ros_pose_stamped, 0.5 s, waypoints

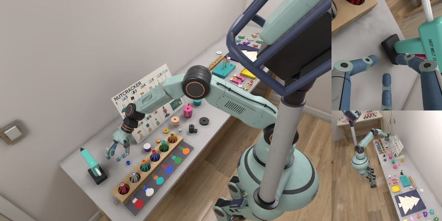R 559 429 95, 8 69 -72, 89 27 36, 39, tips 0 -27 146, 24 14 146, -24 14 146. Base. Camera -55 686 970, 49 -53 -70, -77 -63 -6
pose: {position: {x: 0.5589, y: 0.4290, z: 0.0955}, orientation: {x: -0.502, y: -0.779, z: -0.337, w: 0.164}}
gripper: {position: 0.0391}
thumb: {thumb_x: 0.0000, thumb_y: -0.0274, thumb_z: 0.1461}
index: {index_x: 0.0241, index_y: 0.0136, index_z: 0.1461}
middle: {middle_x: -0.0238, middle_y: 0.0138, middle_z: 0.1465}
base: {forward: 0.0000, left: 0.0000, turn_left: 0.000}

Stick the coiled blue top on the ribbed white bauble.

pose: {position: {x: 0.5329, y: 0.3961, z: 0.0659}, orientation: {x: -0.517, y: -0.850, z: -0.085, w: 0.044}}
gripper: {position: 0.0300}
thumb: {thumb_x: 0.0000, thumb_y: -0.0228, thumb_z: 0.1462}
index: {index_x: 0.0196, index_y: 0.0114, index_z: 0.1458}
middle: {middle_x: -0.0194, middle_y: 0.0112, middle_z: 0.1460}
base: {forward: 0.0000, left: 0.0001, turn_left: 0.000}
